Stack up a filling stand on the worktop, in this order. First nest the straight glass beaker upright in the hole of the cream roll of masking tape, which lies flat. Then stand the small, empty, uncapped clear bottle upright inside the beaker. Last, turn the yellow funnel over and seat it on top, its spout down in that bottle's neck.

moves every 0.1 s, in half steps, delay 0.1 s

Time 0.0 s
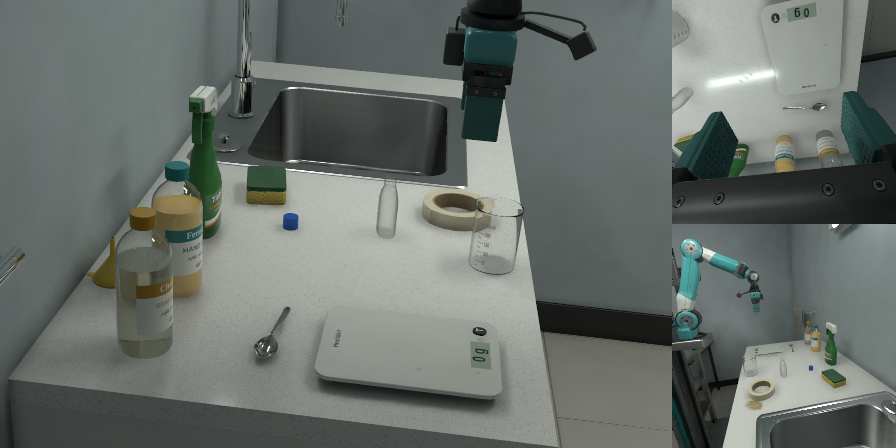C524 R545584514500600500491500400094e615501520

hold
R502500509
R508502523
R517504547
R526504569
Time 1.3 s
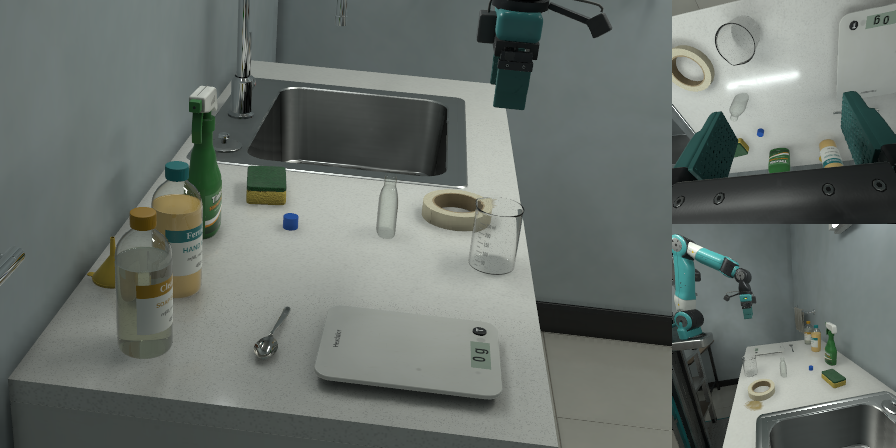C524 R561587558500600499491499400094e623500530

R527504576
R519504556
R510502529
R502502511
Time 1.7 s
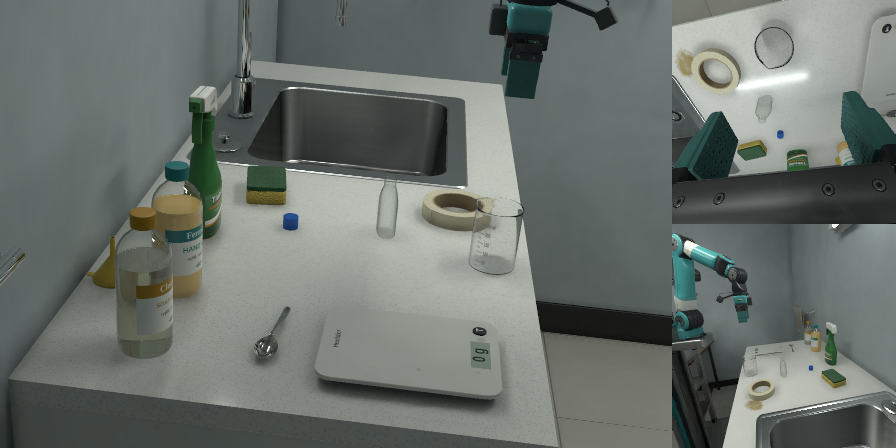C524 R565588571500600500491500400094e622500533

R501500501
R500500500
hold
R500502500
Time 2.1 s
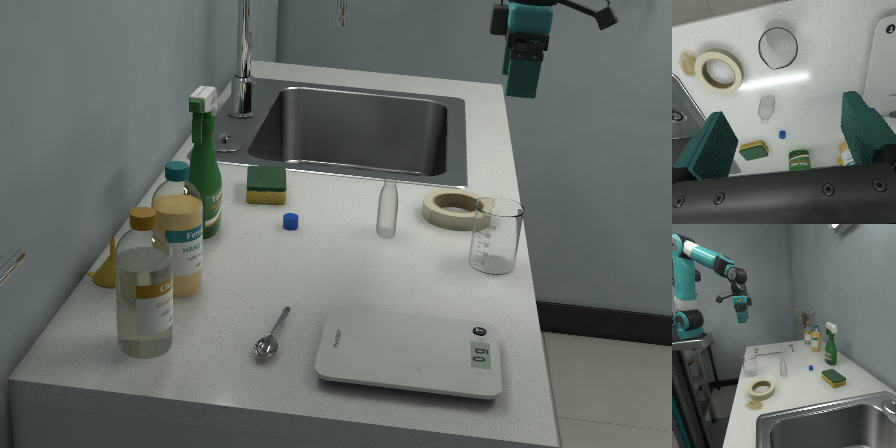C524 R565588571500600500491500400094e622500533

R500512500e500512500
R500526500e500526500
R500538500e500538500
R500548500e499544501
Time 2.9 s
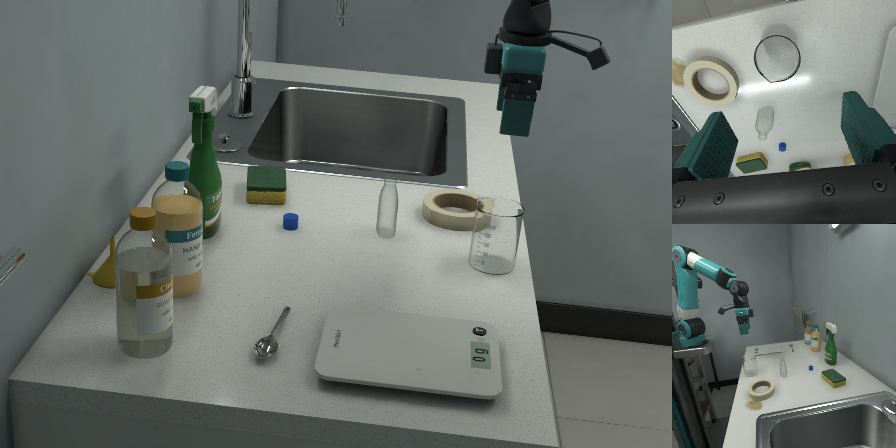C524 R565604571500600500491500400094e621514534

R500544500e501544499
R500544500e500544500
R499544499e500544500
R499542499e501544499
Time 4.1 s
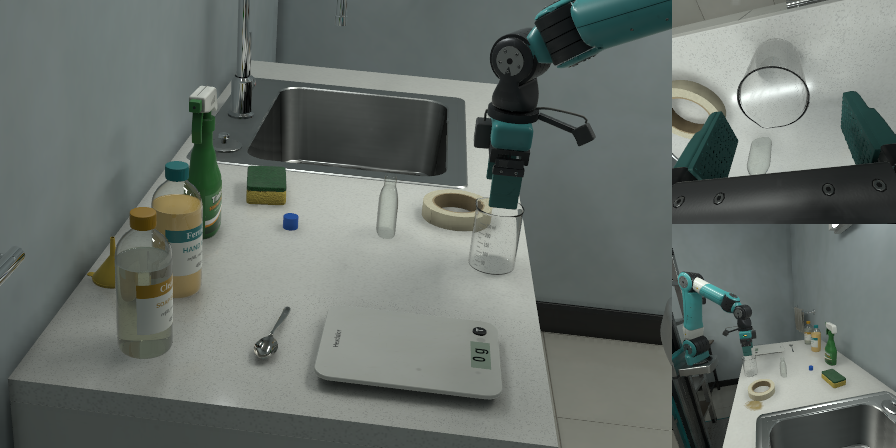C524 R565629571500600500491500400094e622541533

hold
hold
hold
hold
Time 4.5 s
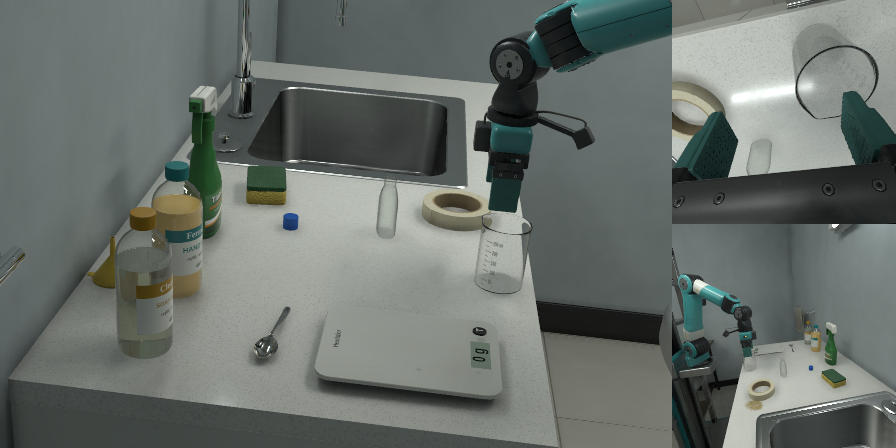C524 R565629571500600500491500400094e622541533

R502490490
R504480477
R506482462
R505500452
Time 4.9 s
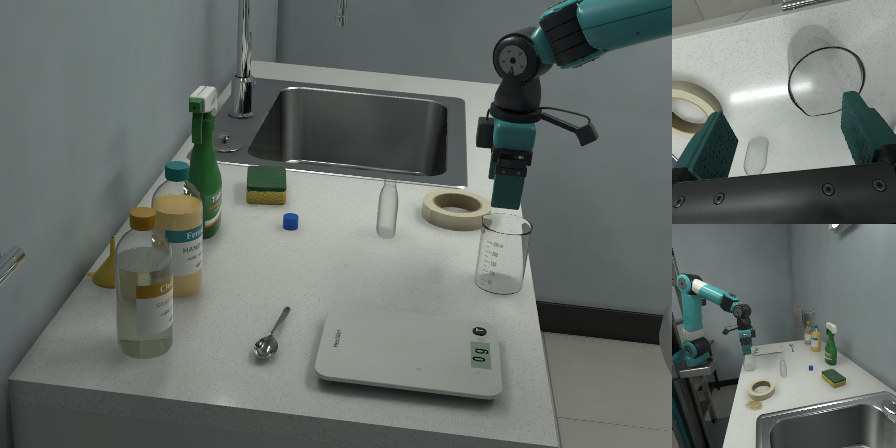C524 R566626567500600500490500400094e625540531

R506528454
R504554466
R502564479
R502560490
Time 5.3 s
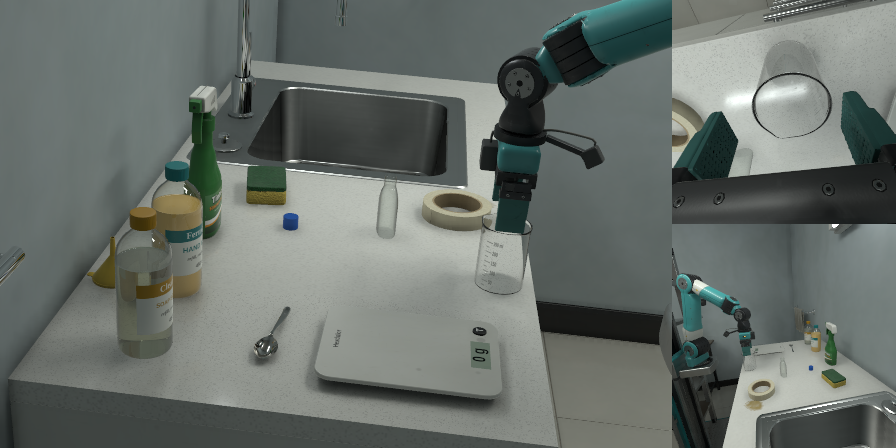C524 R566635559500600500491500400094e623541530

R500546497
R500528500
R500514500
hold
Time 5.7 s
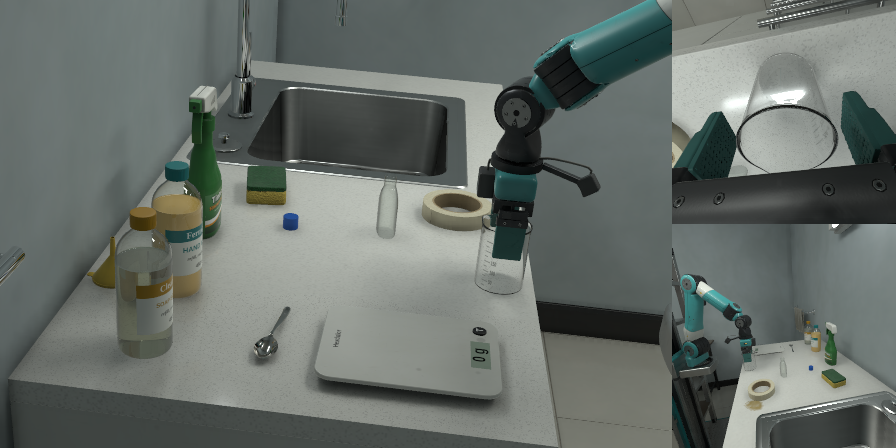C524 R566642559500600500491500400094e619542532

hold
hold
R500500500500500500470
hold
hold
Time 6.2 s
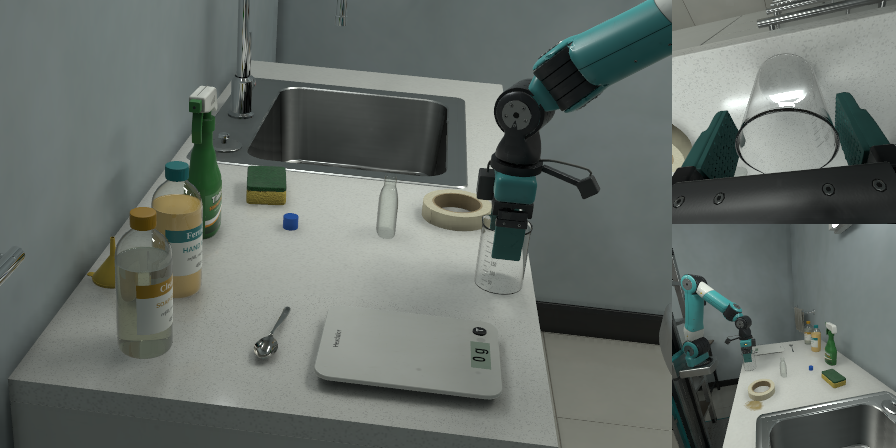C524 R566642559500600500491500400070e619542532

hold
R500494503
R498484510
R495472530500500500490
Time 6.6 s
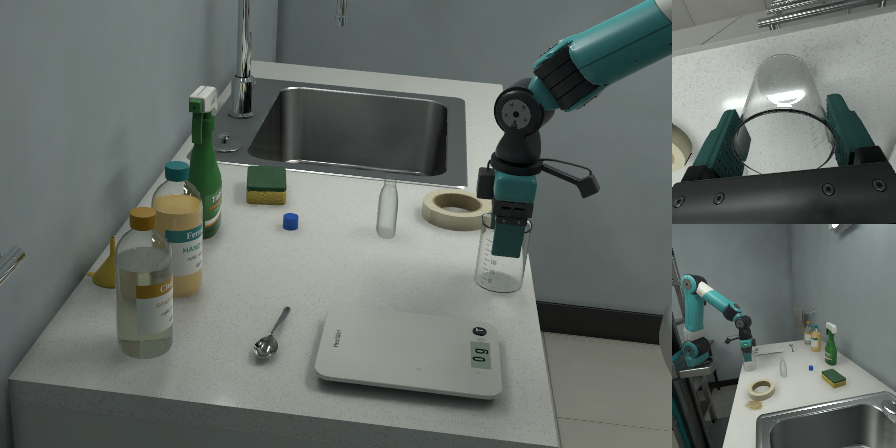C524 R566641560500600500491500400071e620542532

R491464552
R486464576
R482474590
R481484600
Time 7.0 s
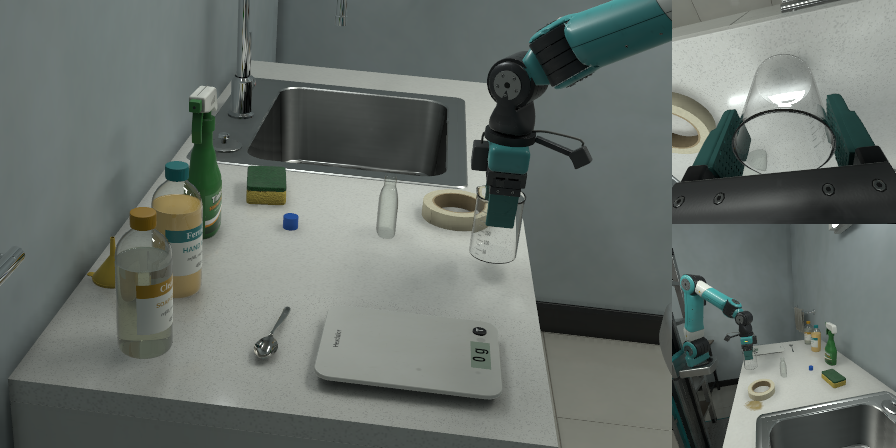C524 R563634576500600499491499400071e618543536

R481490600
R480492603
R480494603
R482494598
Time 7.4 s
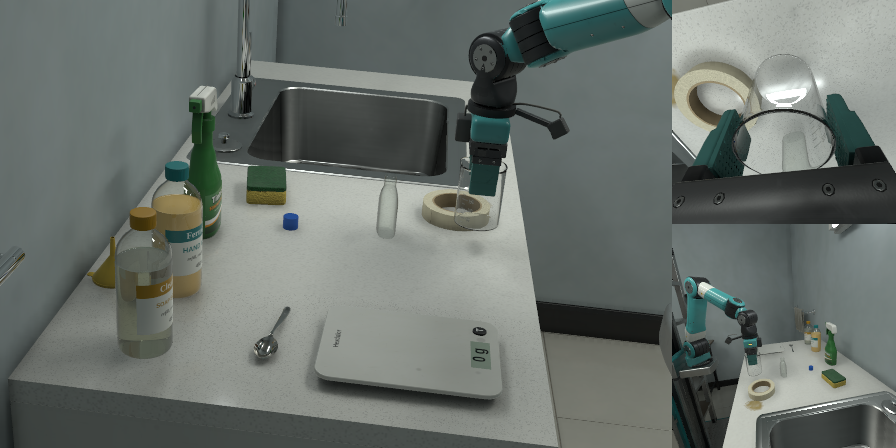C524 R560633595500600499491499400071e611547548

R482496593
R486496579
R488498560
R493500542
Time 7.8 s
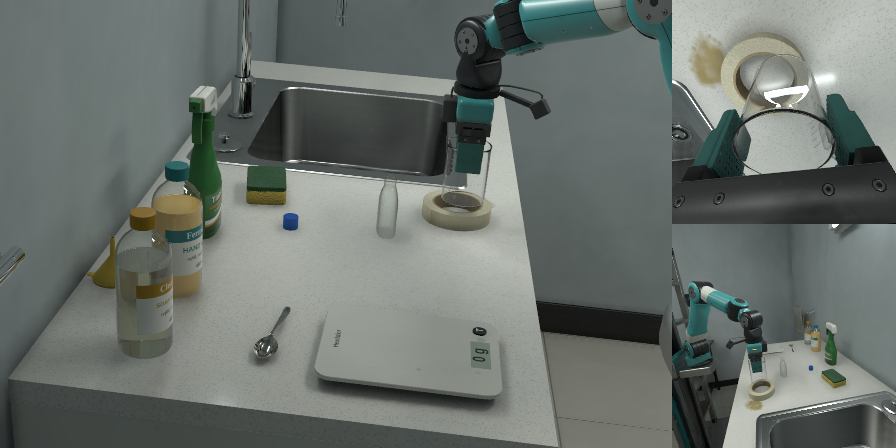C524 R557632612500600500491500400071e606554558

R495502524
R498502513
hold
hold
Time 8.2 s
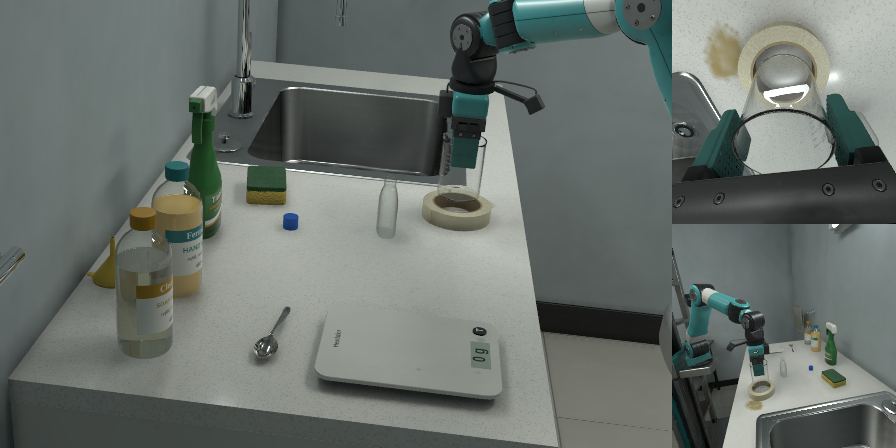C524 R556632615500600500491500400071e605555560

hold
R501508499
R501516499
R501528499
R500534500
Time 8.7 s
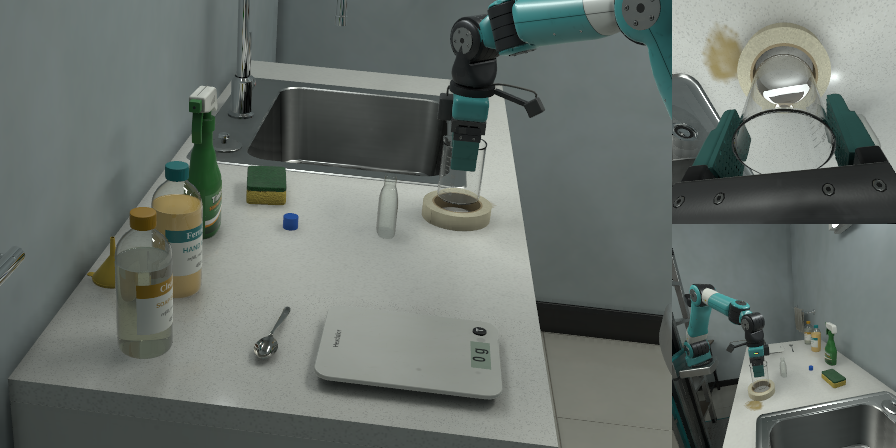C524 R557635615500600500491500400071e604556561

R500536500
R500528500
R501520499
R500512500
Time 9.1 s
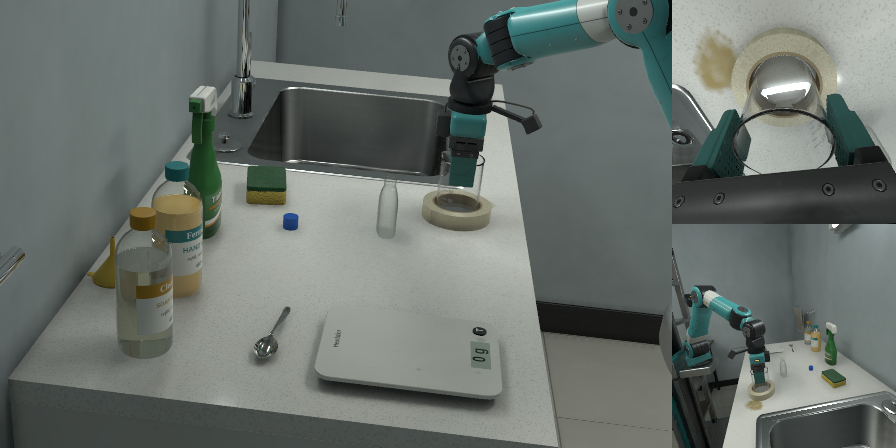C524 R556641615500600500491500400071e603558563

R500504500
hold
hold
R500500500500500500516
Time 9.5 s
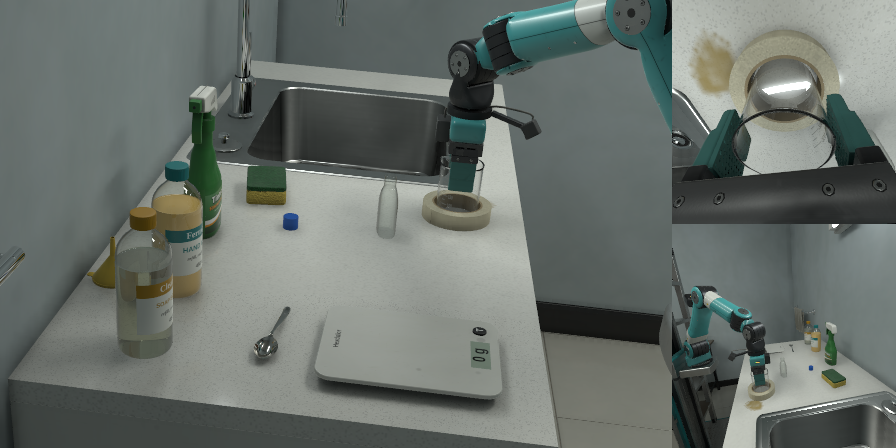C524 R557642615500600500491500400071e603558563

hold
hold
hold
R500492500
R499476499
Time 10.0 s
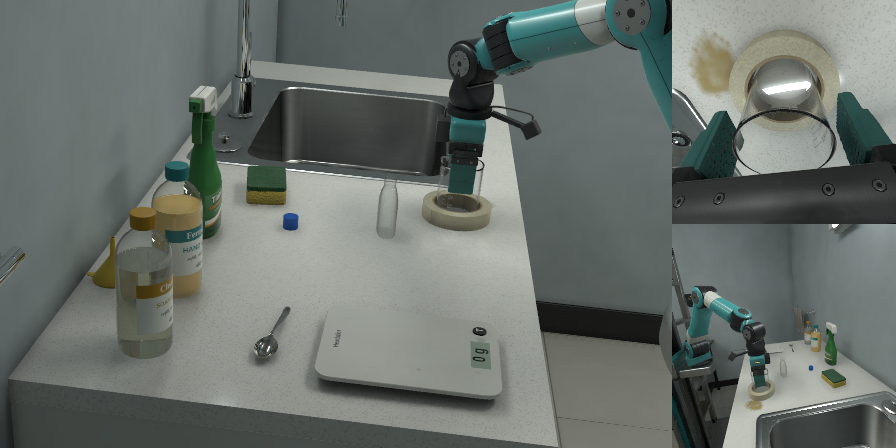C524 R557642615500600500491500400087e603558563

R493456493
R479438484
R460438472
R438452457
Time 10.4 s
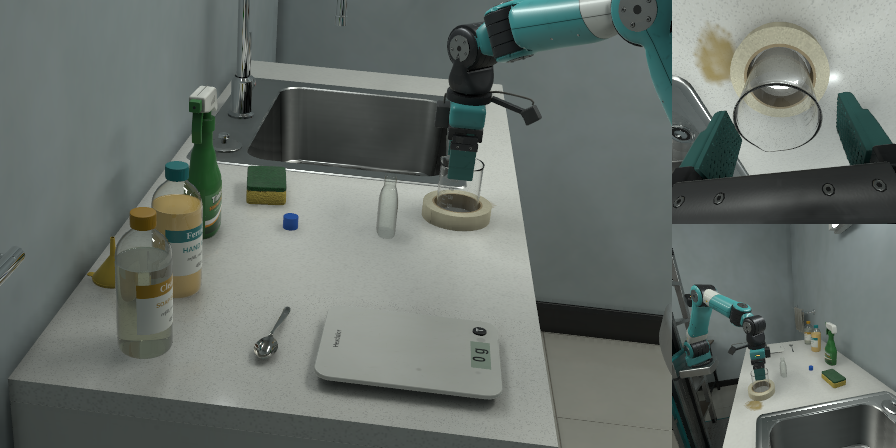C524 R554632613500600500491500400087e603555559

R421474445
R412488437
R416500442
R423506446
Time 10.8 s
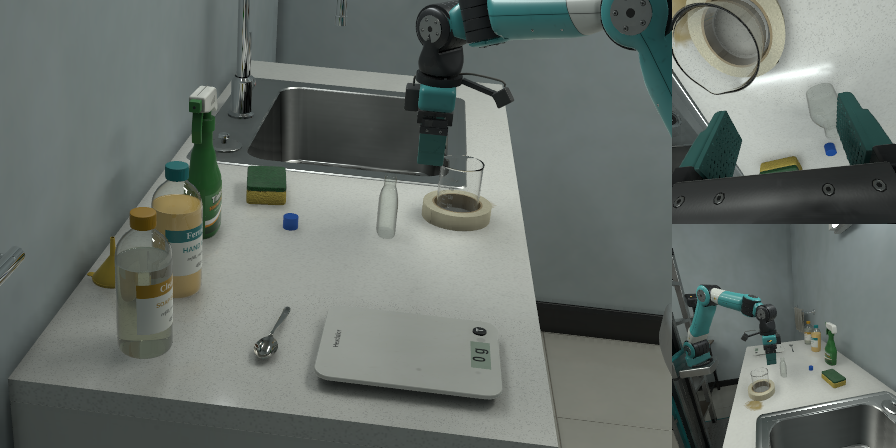C524 R535627600500600500491500400087e595558555

R444510460
R466508475
R482506487
hold
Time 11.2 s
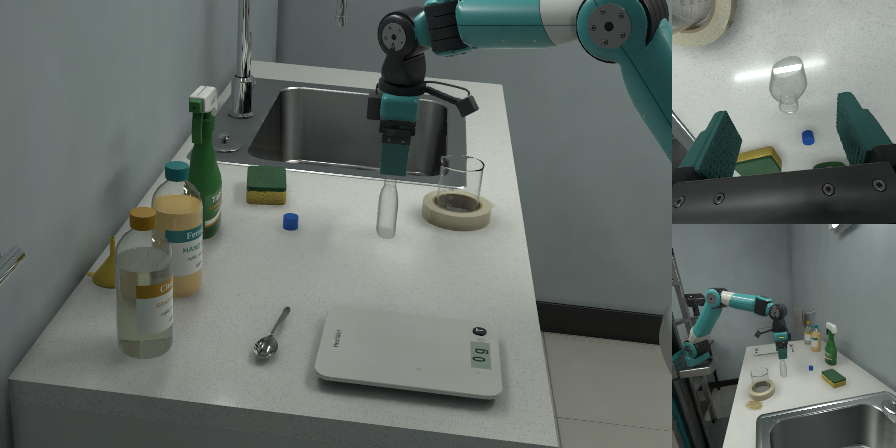C524 R527629595500600500490500400087e590560553

R499502499
hold
hold
R501508501500500500460
R503518500500500500460
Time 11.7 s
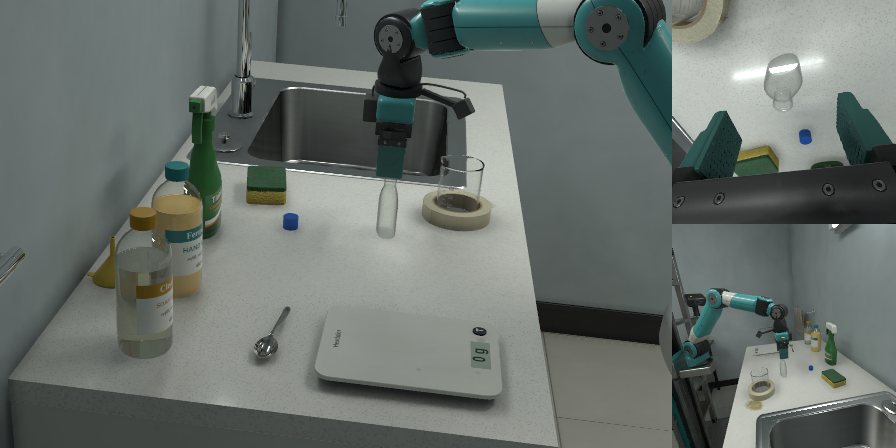C524 R527629594500600500491500400085e590560553

R503530500500500500466
R503536500
R501530501
R500520500
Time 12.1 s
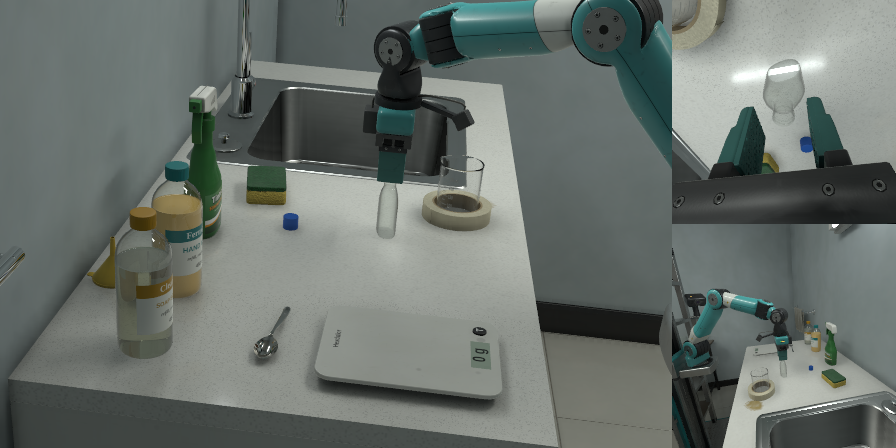C524 R527636594500600500491500400040e589562554

R500510500
R500504500
hold
hold
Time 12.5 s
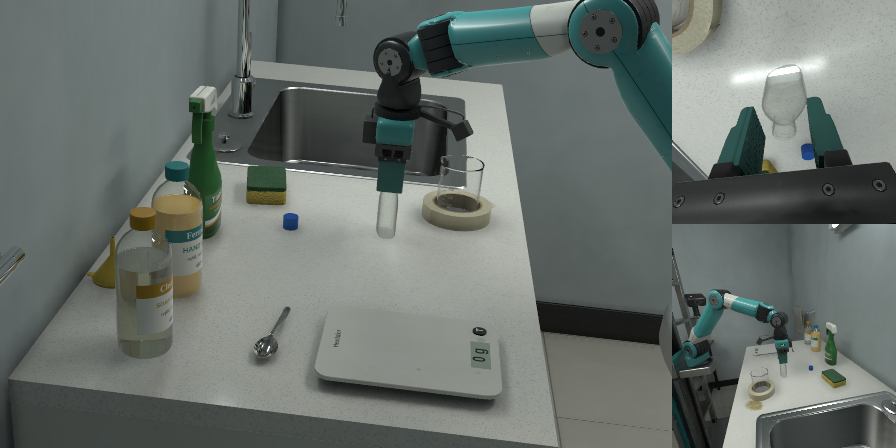C524 R527637594500600500491500400040e589562554

R500500500500500500475
hold
hold
hold
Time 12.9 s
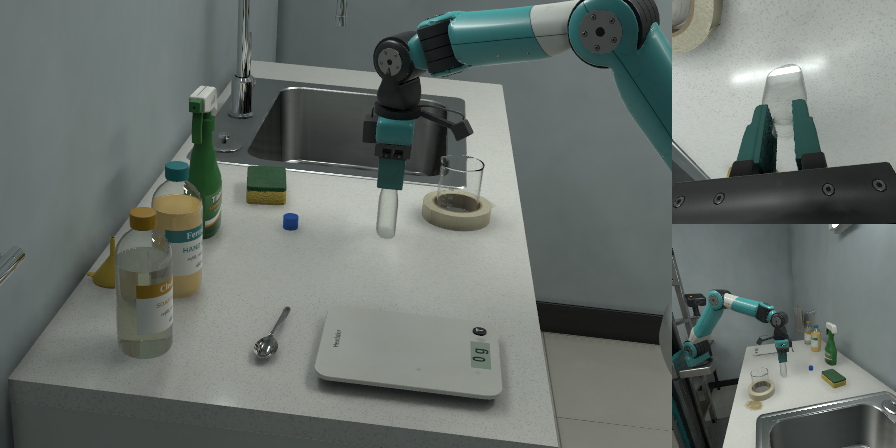C524 R527637594500600500491500400018e589562554

R500498500
R500486500500500500496
R500468500
R501444499
R503424500
R510412507
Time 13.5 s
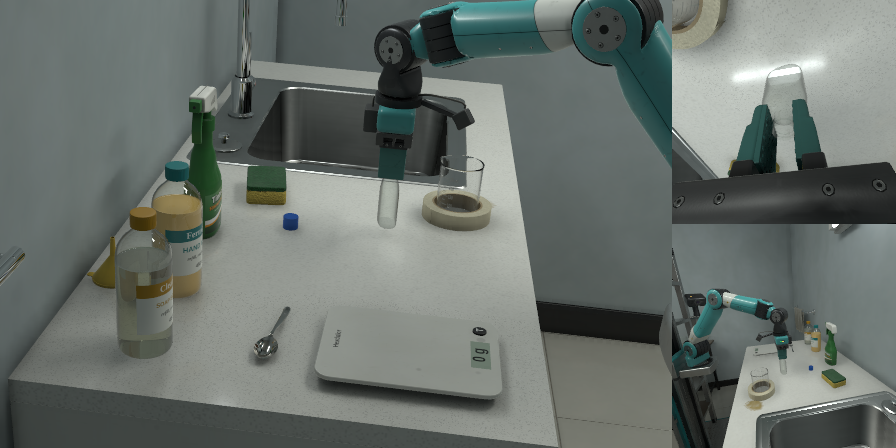C524 R527627594500600500491500400018e591560553

R521412516
R540426528
R554446537
R566464548
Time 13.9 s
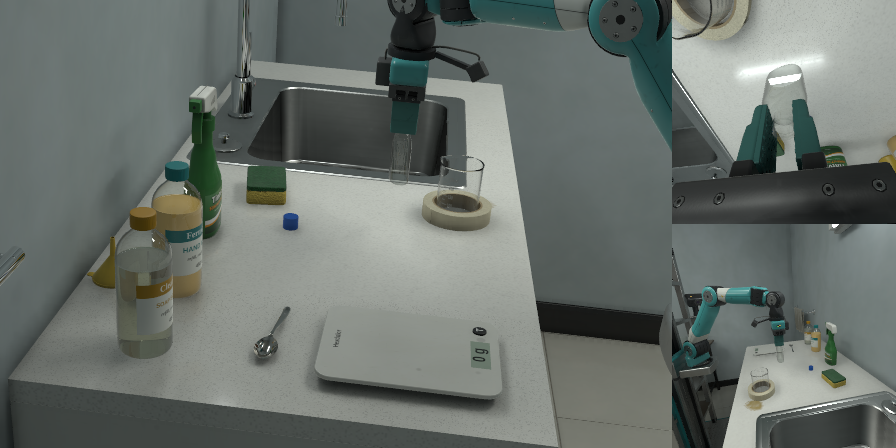C524 R533613599500600500491500400018e597556553

R573480552
R576492552
R572498551
R558502542
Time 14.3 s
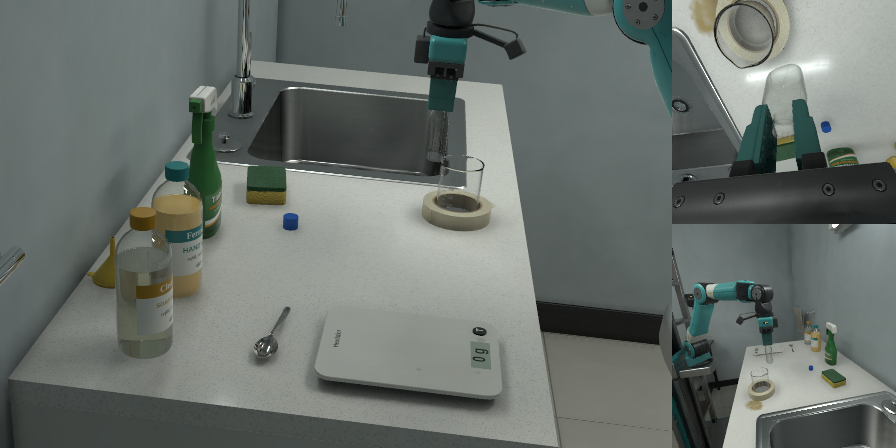C524 R548609609500600500491500400018e605553556

R545504531
R528504518
R515504510
hold
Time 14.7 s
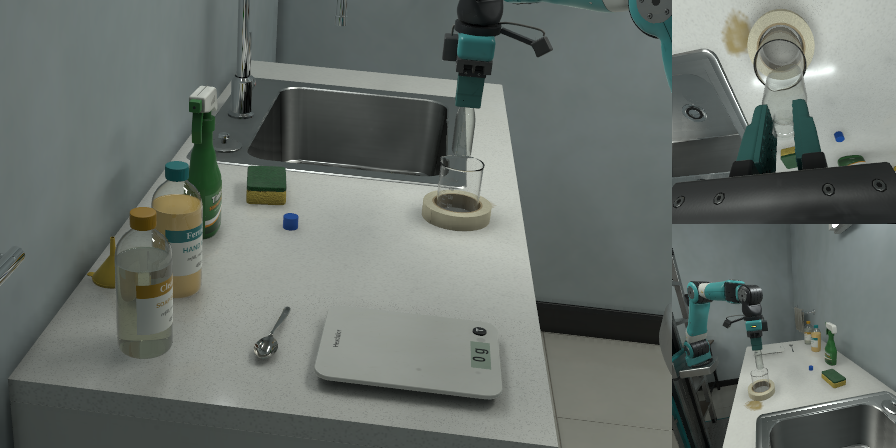C524 R556610615500600500491500400018e608552557

R501500501
hold
hold
R500516500
R500534500
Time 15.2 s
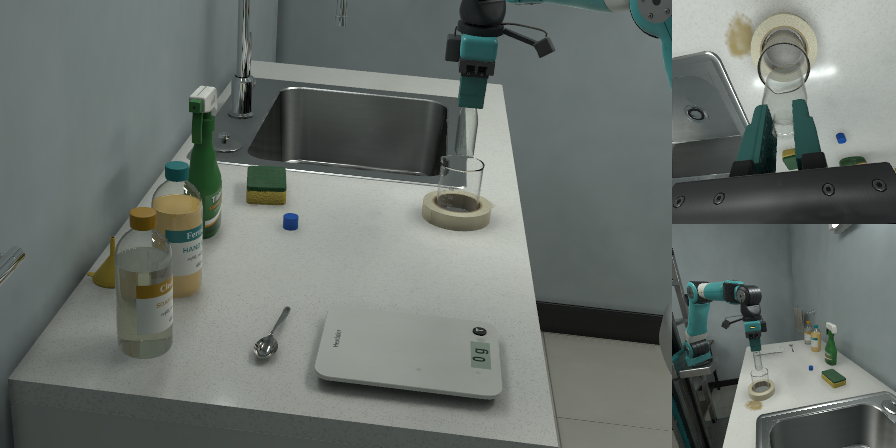C524 R557611615500600500491500400018e608552557

R500554500
R500566500
R500576500
R501574499
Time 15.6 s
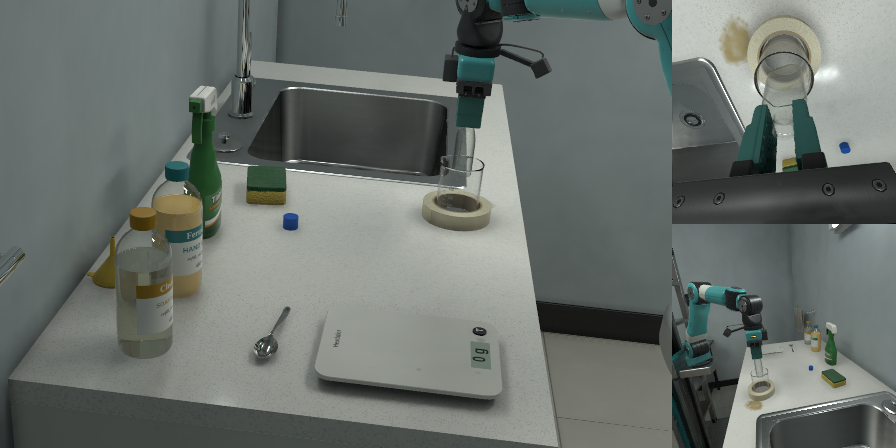C524 R557622615500600500491500400018e606554559

R501568499
R500556500
R499536499
R499520499
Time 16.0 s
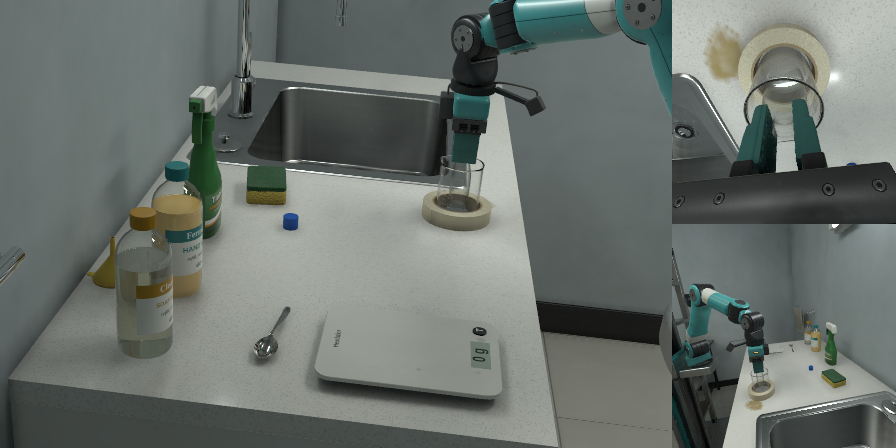C524 R557635615500600500491500400018e604556561

hold
hold
hold
R500500500500500500510
R500500500500500500505
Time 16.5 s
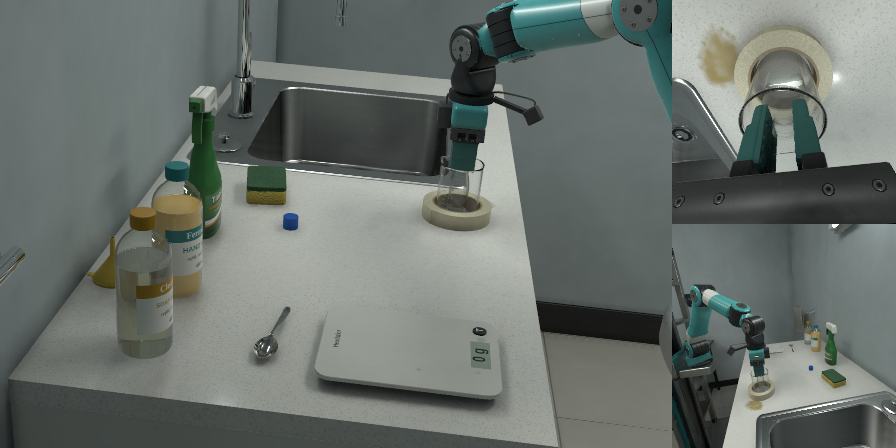C524 R556637615500600500491500400018e604556561

hold
hold
R500492500
R497478497
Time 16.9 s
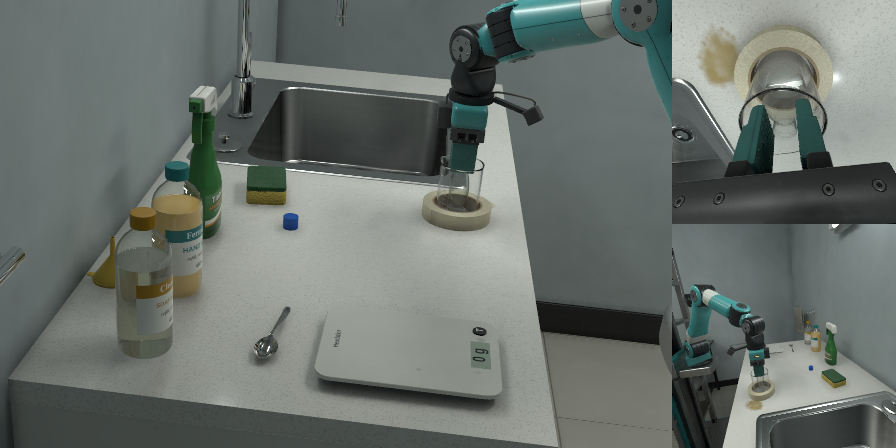C524 R556637615500600500491500400023e604556561

R489462491
R477450481503504503500
R464450473504514507500
R455458466506530516500
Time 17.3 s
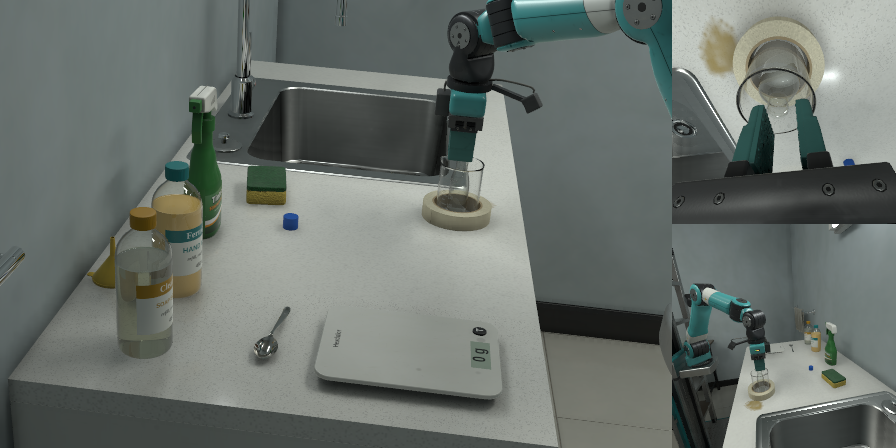C524 R552627612498600502486501401023e605554557

R446476463506544521500
R441482457505554528500
R437488455500556533500
R434486449496556534500
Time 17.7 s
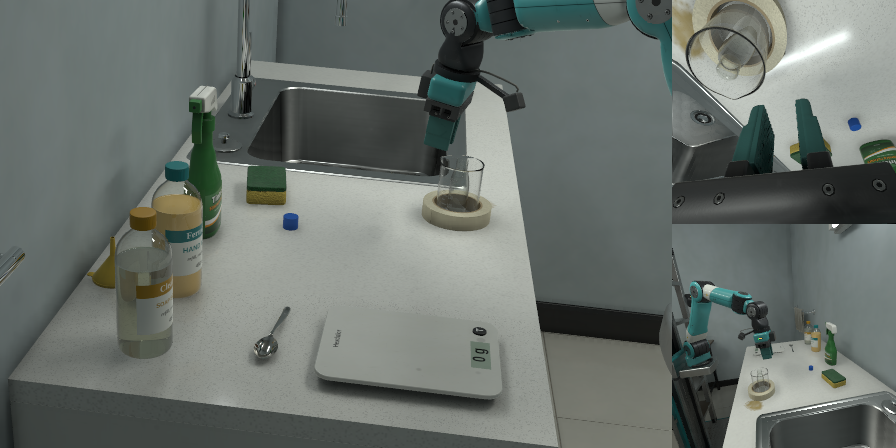C524 R542623605484598508458500409023e606550551

R428488446489556535500
R426488443483554538500
R427490445479554539500
R427490442474552537500
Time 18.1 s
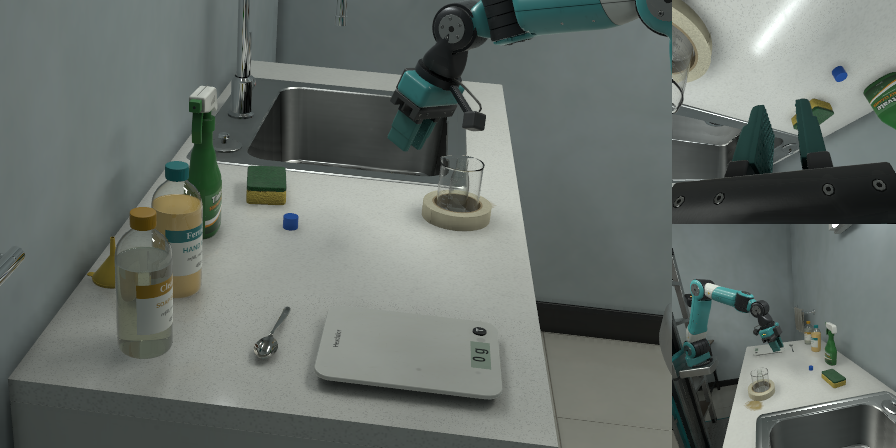C524 R527621594463592510428479433023e606549546

R427490442467550536500
R426488441460550537500
R427488442456548535500
R427488442452548536500
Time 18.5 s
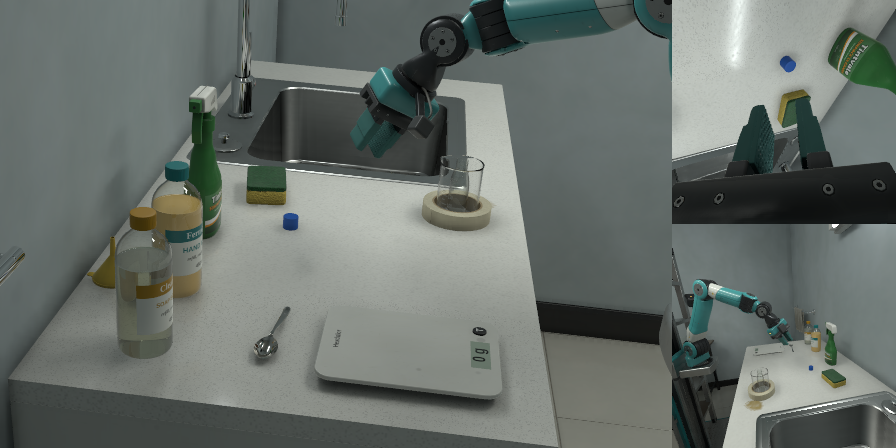C524 R512618582444582507420448471023e603549544

R424490442446546533500
R427488442442544532500
R426488441437542532500
R429486441434538529500
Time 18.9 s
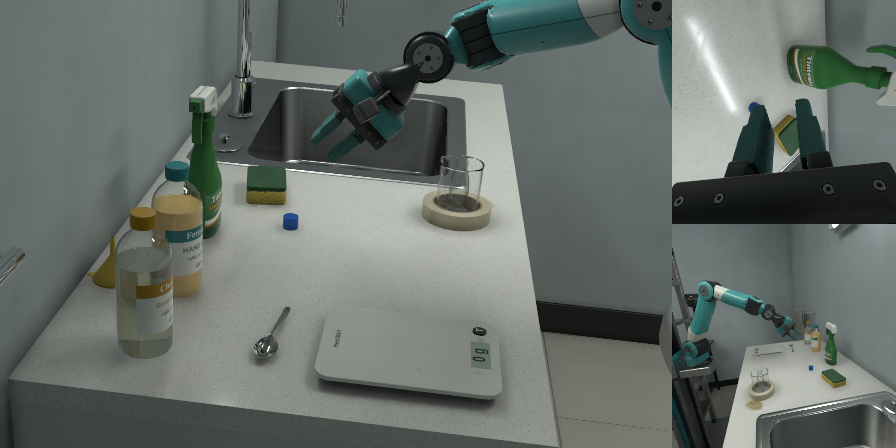C524 R496616569427568499433428520023e598552543

R429486443431534526500
R430486442427532524500
R431488444421528524500
R436488445419526521500
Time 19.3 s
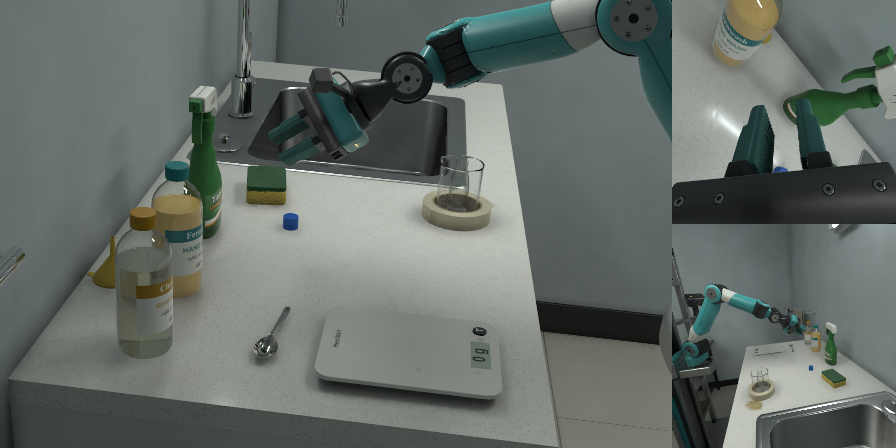C524 R482613557414550488457441568023e590557543

R441488451419522518500
R447488454422518515500
R451492461432514512500
R453492464452506509500
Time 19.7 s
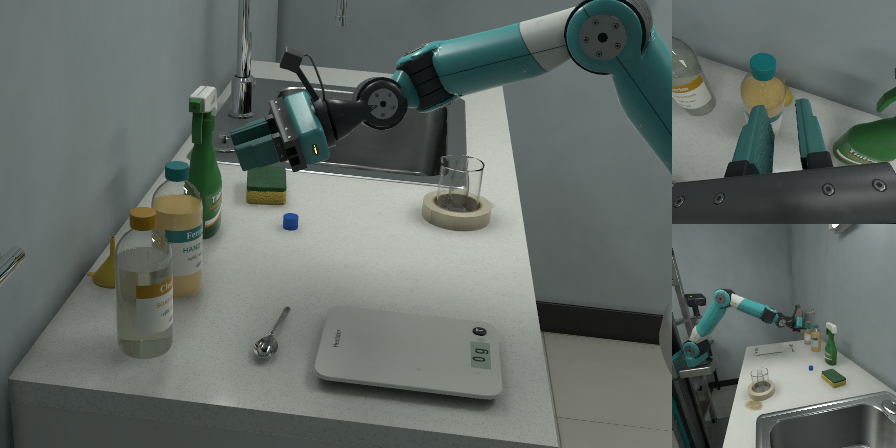C524 R469611547407529479474484595023e582563543

R460494472471500507500
R470498479488498505500
R483498488
hold
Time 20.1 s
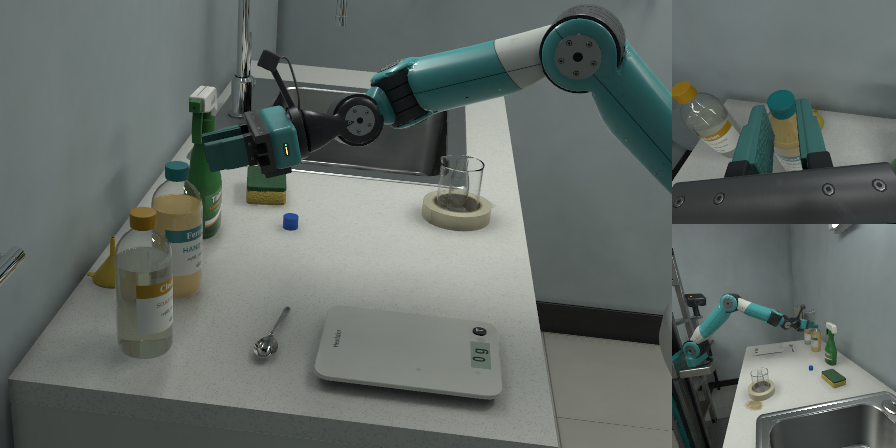C524 R462610542405521475475501597023e577568543

hold
R500500500
hold
R496502498500500500525
R490504495
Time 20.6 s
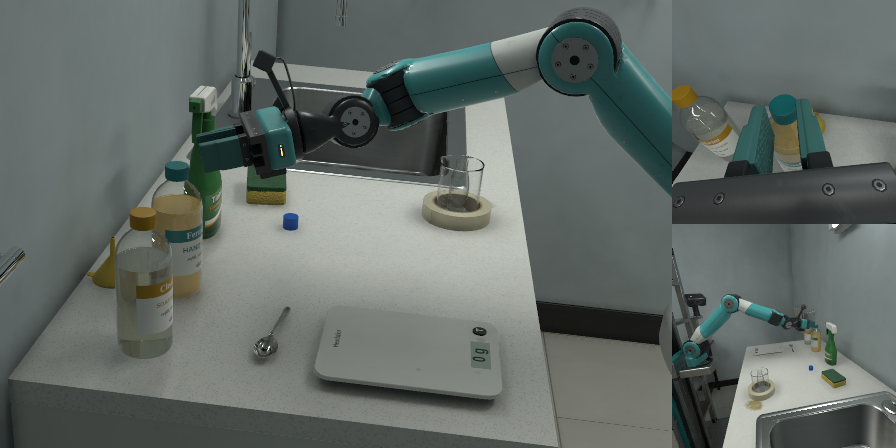C524 R461610542405521476475500597035e577568543

R482508492
R472510488
R464512487
R465510489
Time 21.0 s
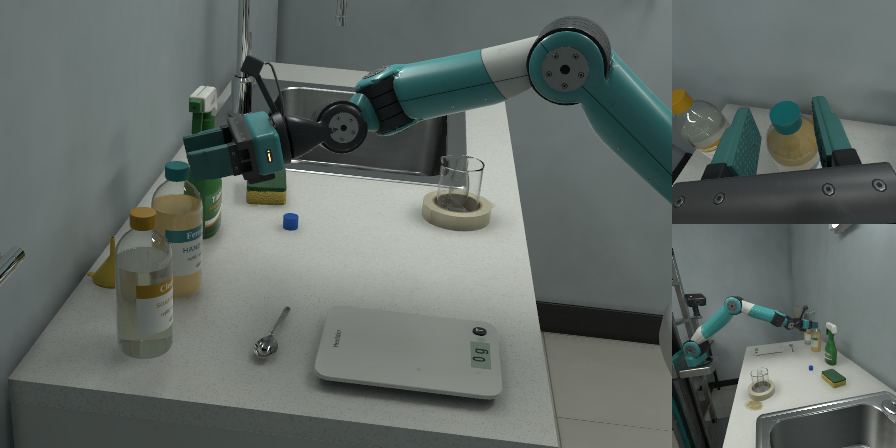C524 R456612540405521475475500597048e573572542

R469508490
R479506492
R487504498
hold
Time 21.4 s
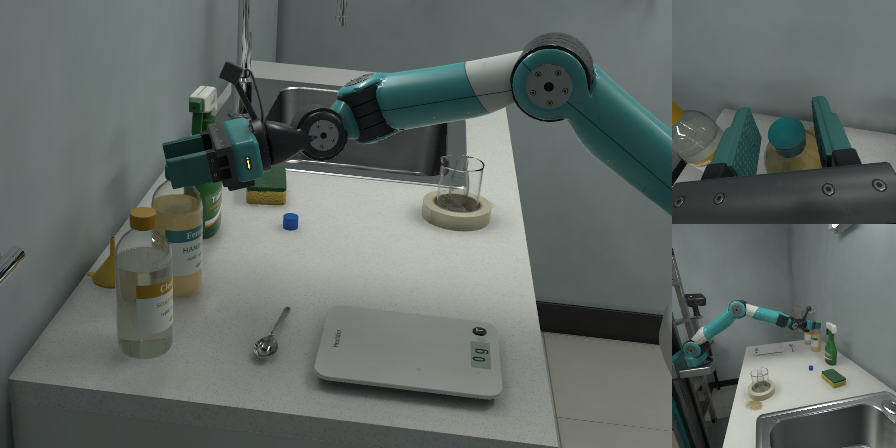C524 R451613538405521475475500597048e569576541

hold
hold
R500498500500500500473
hold
hold
